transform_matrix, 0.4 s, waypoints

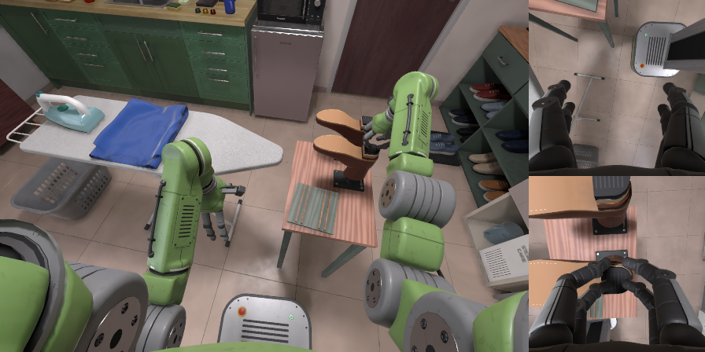R 673 -332 241, 23 -5 -97, -13 -99 2, 14, tips 18 -15 147, 18 15 146, -18 15 146, -18 -14 145. L 359 153 226, 3 -13 -99, -100 -2 -3, 126, tips 18 74 147, 18 -74 147, -18 -74 147, -18 74 147. Base. Camera 98 10 811, 56 5 -82, 9 -100 0
right matrix: 0.964 -0.130 0.233 0.673 -0.122 -0.991 -0.048 -0.332 0.237 0.018 -0.971 0.241; gripper: 0.014; thumb: 0.018 -0.015 0.147; index: 0.018 0.015 0.146; middle: -0.018 0.015 0.146; ring: -0.018 -0.014 0.145
left matrix: 0.018 -0.999 0.032 0.359 -0.991 -0.022 -0.132 0.153 0.133 -0.029 -0.991 0.226; gripper: 0.126; thumb: 0.018 0.074 0.147; index: 0.018 -0.074 0.147; middle: -0.018 -0.074 0.147; ring: -0.018 0.074 0.147
base: 0.000 0.000 0.000

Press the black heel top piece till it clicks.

right matrix: 0.965 -0.128 0.227 0.674 -0.122 -0.992 -0.044 -0.333 0.231 0.014 -0.973 0.242; gripper: 0.015; thumb: 0.018 -0.016 0.147; index: 0.018 0.015 0.147; middle: -0.018 0.015 0.147; ring: -0.018 -0.017 0.148
left matrix: 0.018 -0.999 0.029 0.362 -0.991 -0.022 -0.130 0.151 0.131 -0.027 -0.991 0.226
